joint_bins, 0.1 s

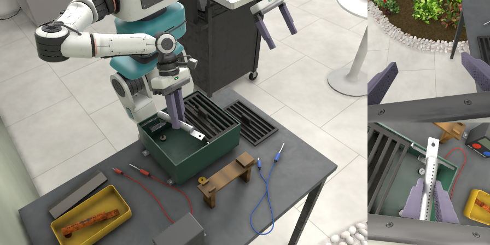R joints 106 51 -112 118 -110 80 58, 486 -268 958, 35 -20 -91, 15 -95 27, 21. L joints 17 57 -12 135 -137 87 41, 482 303 991, 67 -2 -75, -3 -100 0, 128. Torso joints 385. Base. Camera 1049 -707 1718, -53 43 -73, 69 72 -7

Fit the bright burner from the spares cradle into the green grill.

126 127 128 132 128 134 145 0 128 128 128 128 128 128 128 255 128 128 128 128
